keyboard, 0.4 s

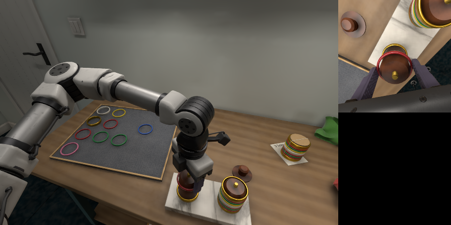R 47 434 267, 0 100 1, 50 1 -87, 67. Base. Camera 538, -1 60 80, 100 2 0

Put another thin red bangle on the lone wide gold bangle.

> f43 z12
